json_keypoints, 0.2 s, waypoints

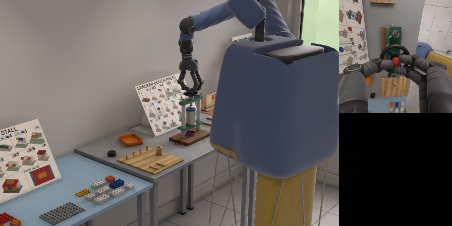R 650 -189 1011, -11 -5 -99, -98 -14 11, 8, tips 0 -18 159, 15 16 160, -15 8 159. Base. Camera -1339 1729 1815, 71 -63 -32, -66 -75 0
{"arm": {"points": [662.6, -183.1, 1129.6, 663.1, -187.3, 1008.9, 635.9, -191.0, 1012.1], "thumb": [0.0, -17.9, 158.5], "index": [15.2, 16.4, 160.3], "middle": [-15.2, 8.1, 159.4]}, "base": [0.0, 0.0, 0.000]}

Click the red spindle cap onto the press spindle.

{"arm": {"points": [662.1, -182.9, 1123.4, 658.9, -187.5, 1003.1, 639.2, -190.3, 1005.4], "thumb": [0.0, -1.9, 148.5], "index": [15.2, -0.1, 150.7], "middle": [-15.2, 0.6, 155.9]}}
